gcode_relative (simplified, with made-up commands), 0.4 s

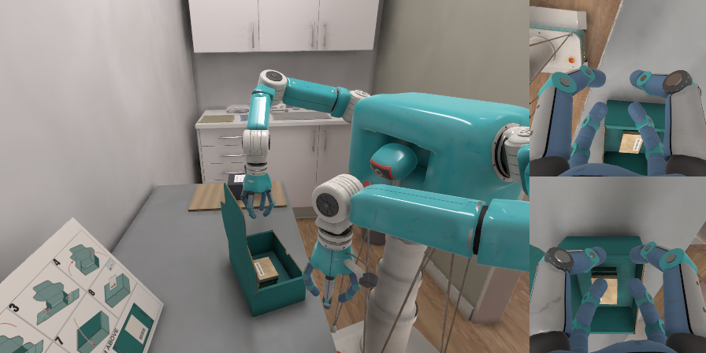R 474 -136 943, 1 1 -100, -70 71 0, 35, tips 0 -24 123, 25 0 123, 0 24 123, -25 0 123. L 447 214 937, 0 1 -100, 63 77 0, 36, tips 0 25 123, 24 0 123, 0 -25 123, -25 0 123. Base. Camera 710 565 1374, -32 -86 -40, -94 35 -1

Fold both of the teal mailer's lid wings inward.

T1 G91 G1 X6.6 Y-5.0 Z19.1 A0.6 B0.1 C0.0 S35.2
T2 G91 G1 X12.8 Y-20.3 Z17.2 A-0.6 B-0.9 C-14.6 S36.3
M100 (base) 2.0 -0.2 0.1
